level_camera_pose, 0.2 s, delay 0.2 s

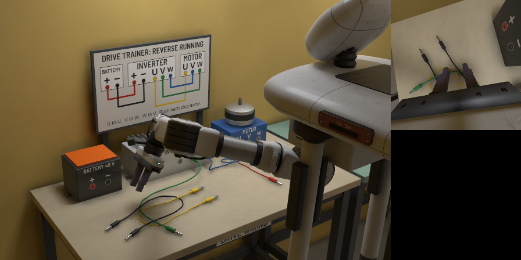R -183 843 1497, -41 87 -27, -55 0 83, 32. Base. Camera 942, 1 39 92, 100 -1 0
R454711624459587473445500583032 B500500500

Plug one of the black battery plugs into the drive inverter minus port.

R444714610472587459419501558032
